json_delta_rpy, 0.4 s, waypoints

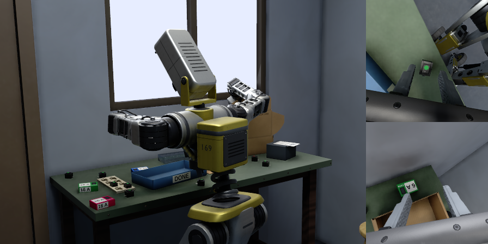R 416 -787 231, 25 -66 -71, -48 -72 50, 60. L 165 -141 57, -17 -12 -98, -58 82 0, 44. Base. Camera -998 1183 557, 68 -72 -16, -73 -68 -3

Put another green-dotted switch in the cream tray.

{"right": {"position": {"x": 0.1, "y": 0.1, "z": 0.0}}, "left": {"position": {"x": -1.0, "y": -2.6, "z": -31.9}, "rotation": {"roll": 0.5, "pitch": 0.0, "yaw": 0.5}}, "base": {"forward": -0.1, "left": 0.0, "turn_left": 0.0}}
